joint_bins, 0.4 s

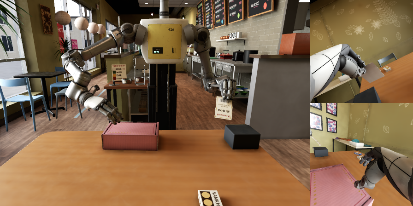R joints 30 61 -43 94 125 -28 -37, 629 -246 893, 4 62 -78, 77 48 41, 63, tips 12 12 134, 25 91 135, 7 90 135, -11 92 131. L joints -18 20 -12 126 -5 -14 28, 524 271 959, 76 -24 -61, -62 2 -79, 0, tips 17 -42 134, 24 -54 136, 6 -55 135, -11 -53 130. Torso joints 792. Base. Camera 1420 -93 1193, -96 2 -28, 2 100 0

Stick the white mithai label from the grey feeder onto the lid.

128 128 128 128 128 128 128 154 128 128 128 128 128 128 128 128 128 128 128 128 183 148 99 141 151 47 149 0 128 128 128 128 127 129 128 128 128 128 127 128 128 128 128 128
